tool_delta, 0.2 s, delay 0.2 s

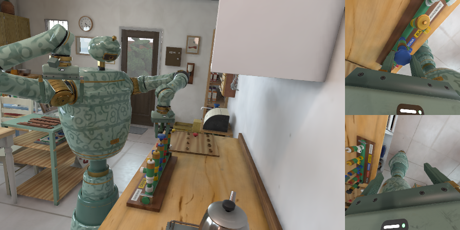R -382 177 759, 0 100 0, -90 0 -43, 110. L -24 377 998, 0 100 0, -98 0 -21, 41. Base. Camera 619, 2 26 97, 100 -8 0

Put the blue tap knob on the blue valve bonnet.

R500500500 L500499515500500500490 B500500500
